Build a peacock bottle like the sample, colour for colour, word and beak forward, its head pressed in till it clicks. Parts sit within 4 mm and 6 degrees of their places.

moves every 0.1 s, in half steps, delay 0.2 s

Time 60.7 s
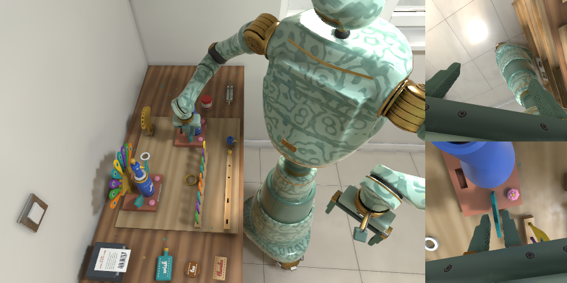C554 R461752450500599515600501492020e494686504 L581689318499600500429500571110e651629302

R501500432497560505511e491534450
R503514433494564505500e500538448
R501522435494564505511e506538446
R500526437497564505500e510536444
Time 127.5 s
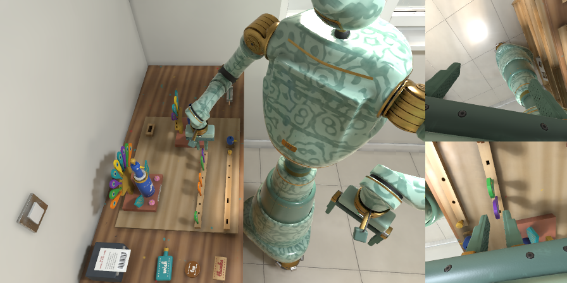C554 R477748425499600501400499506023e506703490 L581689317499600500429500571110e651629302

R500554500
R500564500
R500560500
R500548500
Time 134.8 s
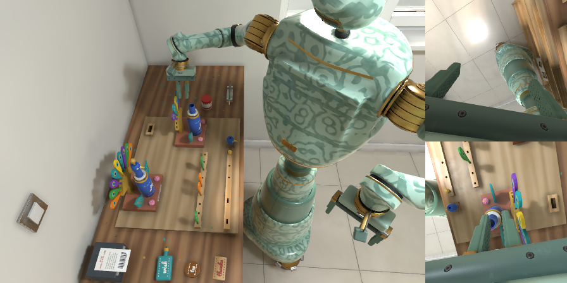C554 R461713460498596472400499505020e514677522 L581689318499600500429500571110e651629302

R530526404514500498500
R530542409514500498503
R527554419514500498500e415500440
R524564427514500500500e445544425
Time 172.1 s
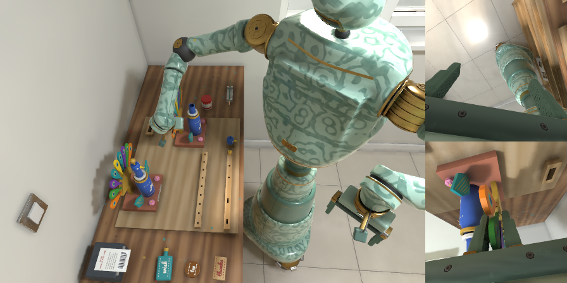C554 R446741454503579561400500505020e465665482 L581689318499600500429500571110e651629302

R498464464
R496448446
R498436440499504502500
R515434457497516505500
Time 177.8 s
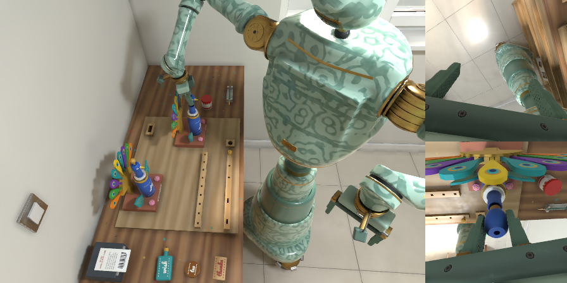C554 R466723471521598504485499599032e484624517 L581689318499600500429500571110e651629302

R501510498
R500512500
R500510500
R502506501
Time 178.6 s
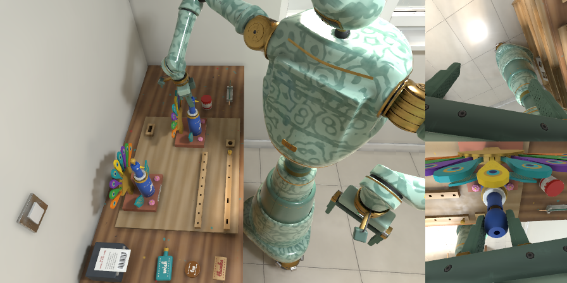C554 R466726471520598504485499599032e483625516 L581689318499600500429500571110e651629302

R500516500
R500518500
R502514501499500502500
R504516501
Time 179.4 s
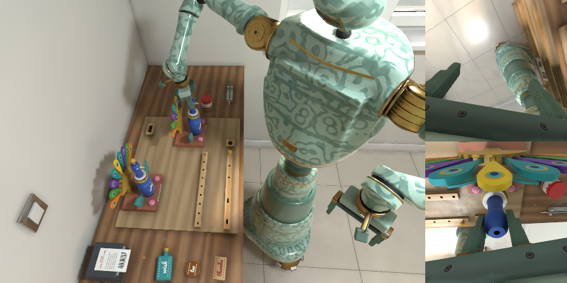C554 R466728471520598504485499599032e482627516 L581689317499600500429500571110e651629302

R500506503
R500498500
R500492500
R500490500
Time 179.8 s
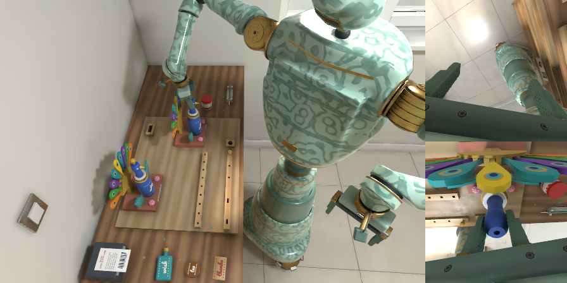C554 R466728471520598504485499599032e482626516 L581689318499600500429500571110e651629302

hold
hold
hold
R500502500
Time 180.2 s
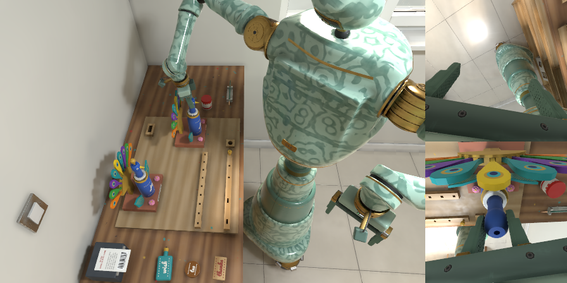C554 R466727471520598504485499599032e482626516 L581689318499600500429500571110e651629302

R500506500
hold
R502500501500500500514
hold
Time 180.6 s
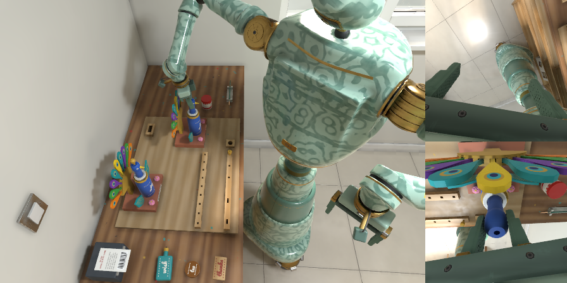C554 R466728471520598504485499599032e482626516 L581689318499600500429500571110e651629302

R500500500
hold
R500498500
R500486500e507498505
R500472500e513490509
R502460501
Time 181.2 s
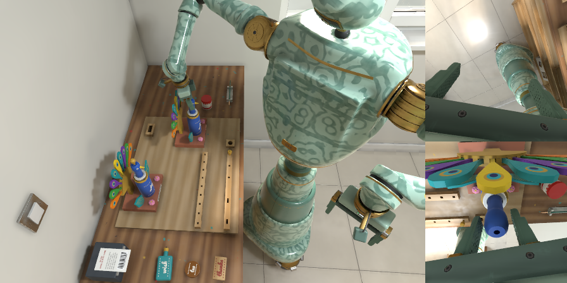C554 R466727471520598504485499599046e483626516 L581689318499600500429500571110e651629302

R504452498
R516444487
R531446473
R551478455
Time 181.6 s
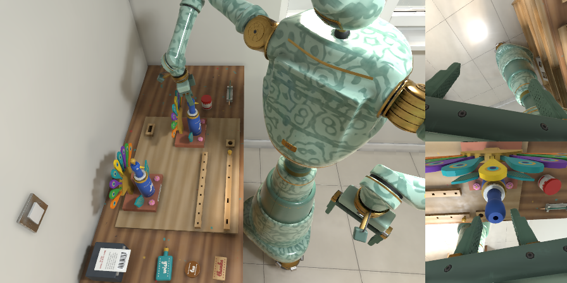C554 R467717470520598504485499599046e486621518 L581689318499600500429500571110e651629302

R567516442501500498496
R565550443 L500500500
R557574450500500500497
R553582452
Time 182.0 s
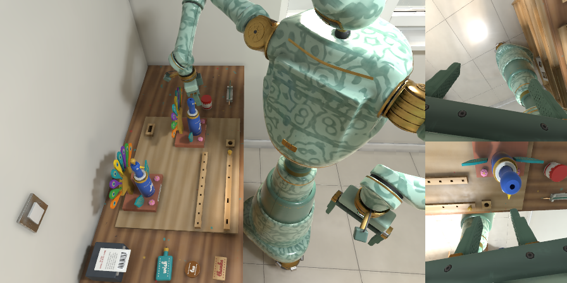C554 R479717460520598505485498599042e482625516 L581689318499600500429500571110e651629302

R552582453498502499500
R553582456
R553580456500500500495
R551580455
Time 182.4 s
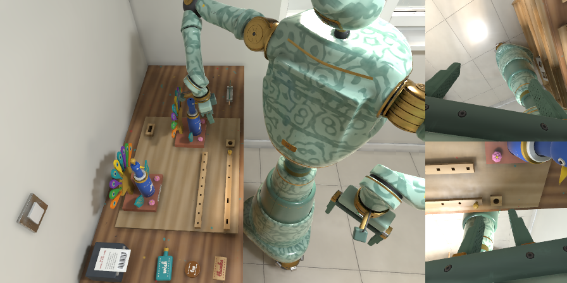C554 R492737449520598504486499599039e474646508 L581689318499600500429500571110e652629302

R552580453e493590451
R550580457
R544576462
R528564478
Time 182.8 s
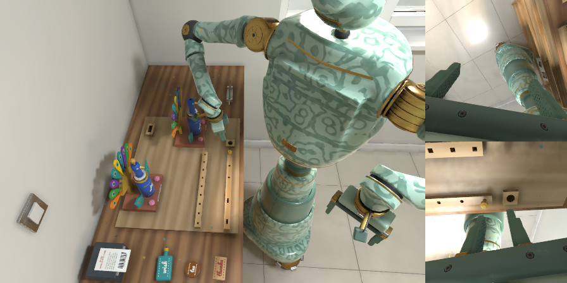C554 R503755439520598504485499599034e473667497 L581689318499600500429500571110e652629302

R510546492498500499497
R501524498498500499497
hold
R500500500499500502500
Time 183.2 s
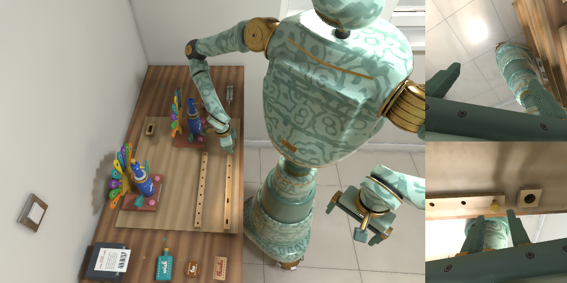C554 R507766436521598504485499599031e475676492 L581689318499600500429500571110e652629302

hold
hold
hold
hold
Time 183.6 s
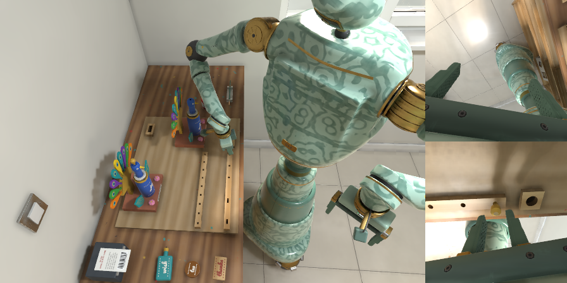C554 R507766436520598503485500599031e475676492 L581689318499600500429500571110e652629302

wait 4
R497510500
R499522502
R502526501
R500526500
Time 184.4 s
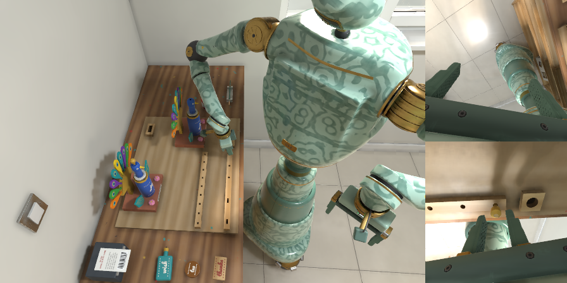C554 R507769436521598503485500599031e475677492 L581689318499600500429500571110e652629302

R500518500
R500508500
hold
hold
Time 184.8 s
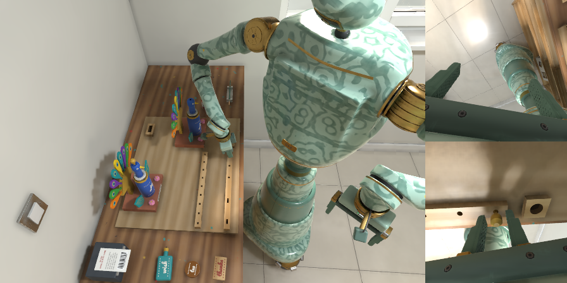C554 R507773436520598503485500599031e476679491 L581689318499600500429500571110e652629302

R502500501500500500483
hold
hold
hold
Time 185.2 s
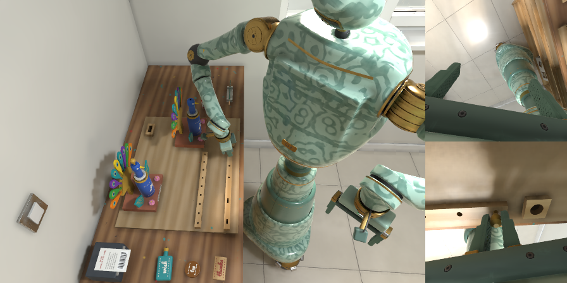C554 R507773436520598503485500599017e476679491 L581689318499600500429500571110e652629302

R499496502500500500496
R499478502
R499458502
R494434505
R484416513
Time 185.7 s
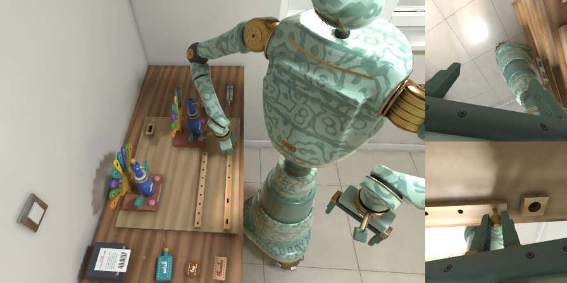C554 R507768436520598503485500599017e475676492 L581689318499600500429500571110e652629302

R472412527
R459416537
R449424545
R444428549
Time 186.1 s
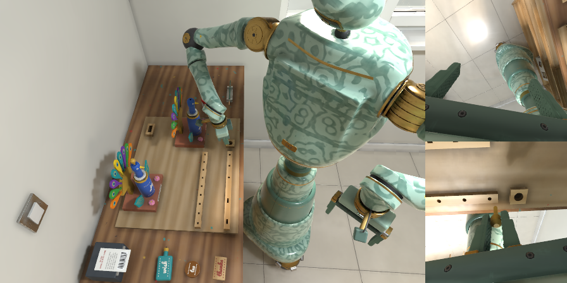C554 R501750441520598503486500599017e472661500 L581689318499600500429500571110e652629302

R442430552
R442432552
R442432552
R439430552
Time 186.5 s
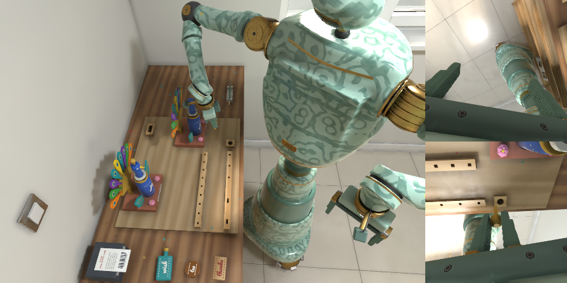C554 R487732454520598503485500599017e475640510 L581689318499600500429500571110e652629302

R439430552
R440430551e542440527
R442432552
R446438550
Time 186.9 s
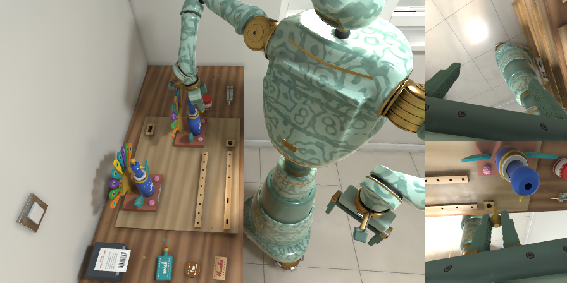C554 R473717465520598504486499599017e484623517 L581689318499600500429500571110e652629302

R460468536
R477500518
R490508508
hold
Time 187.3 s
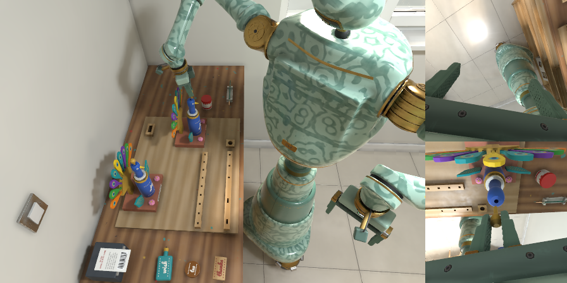C554 R466712471521598504485499599017e488618519 L581689318499600500429500571110e652629302

R500500500
hold
hold
R500504500
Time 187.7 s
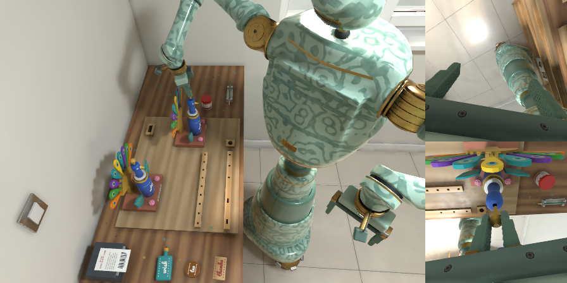C554 R466712471521598504486499599017e488618519 L581689318499600500429500571110e652629302

R498508499500502500500
R498510499
R500510500
hold
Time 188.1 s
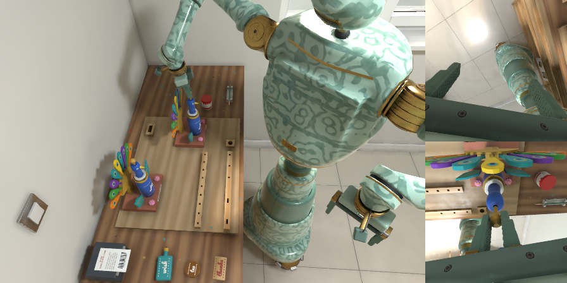C554 R466714471521598504486499599017e487619518 L581689318499600500429500571110e652629302

hold
R500500500
hold
R500502500
R500510500
R500520500
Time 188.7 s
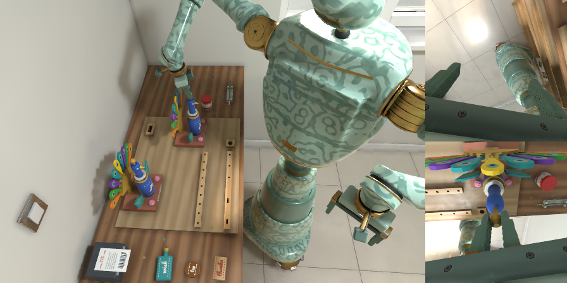C554 R465715471521598504486499599017e487620518 L581689318499600500429500571110e652629302

R500514500
R500504500500500500513
hold
hold
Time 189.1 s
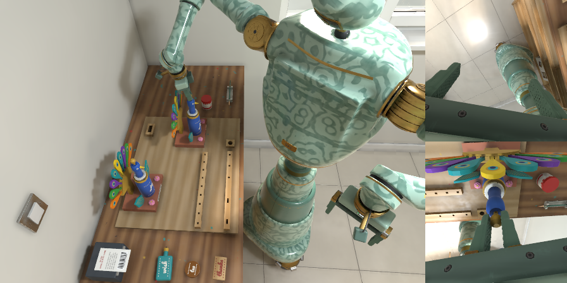C554 R465717471521598504486499599030e486621518 L581689318499600500429500571110e652629302

hold
R502496501
R502474501
R501450496500500500510
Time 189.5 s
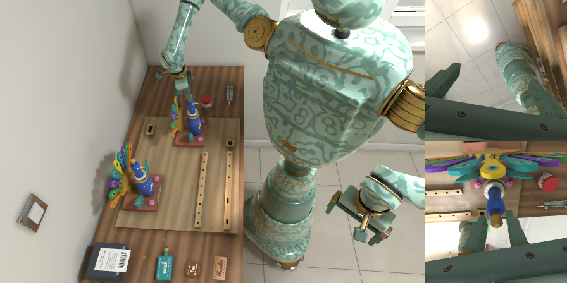C554 R466717471521598504486499599030e486621518 L581689318499600500429500571110e652629302

R504440476
R509440452500500500515
R513446433
R516456425498500499506e474530489
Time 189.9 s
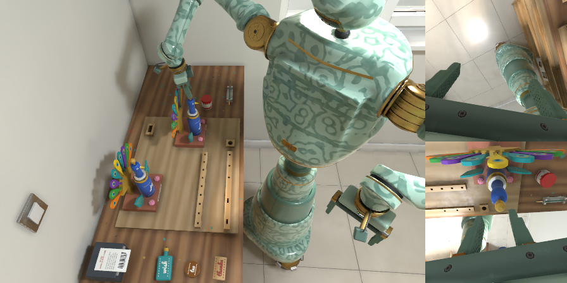C554 R466705466520598504486499599054e488617518 L581689318499600500429500571110e652629302

R512468440
R509480460
R505490479
hold
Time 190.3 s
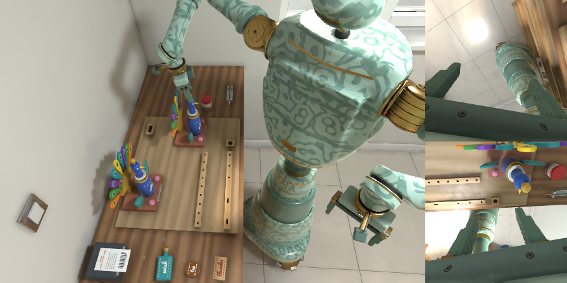C554 R469698453520598503487499599060e482623515 L581689317499600500429500571110e651629302

R500500500500500500500
hold
hold
hold
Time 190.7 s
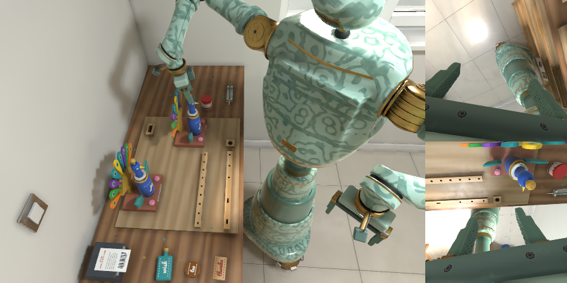C554 R469698452520598504487499599060e482623515 L581689318499600500429500571110e652629302

hold
hold
hold
hold
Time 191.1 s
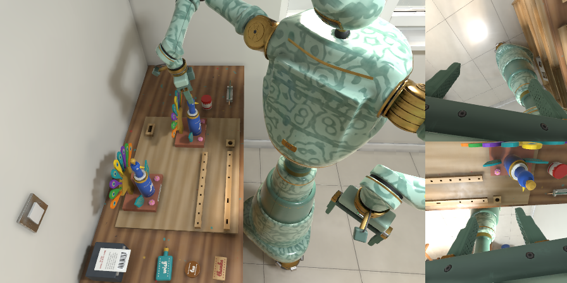C554 R469698452520598503487499599060e482623515 L581689318499600500429500571110e652629302

hold
hold
hold
hold
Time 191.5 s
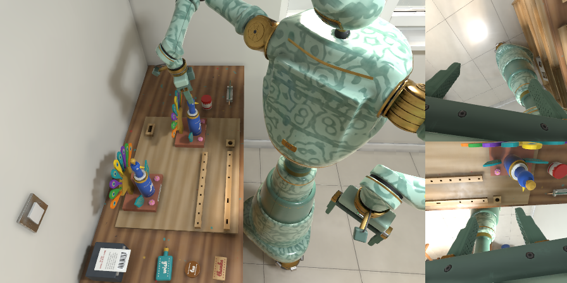C554 R469698452520598503487499599060e482623515 L581689318499600500429500571110e652629302

done
